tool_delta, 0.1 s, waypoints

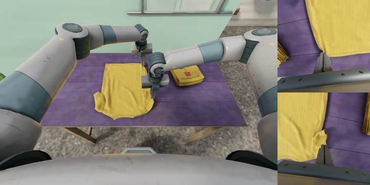R 82 600 348, 3 100 0, 100 -3 4, 2. L 33 619 634, 10 98 16, -99 10 2, 3. Base. Head 0 58. Camera 651, 0 85 53, 100 0 0

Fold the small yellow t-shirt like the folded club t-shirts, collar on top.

R499489484504500503498 L499505493506500500498 B500499500 E502499
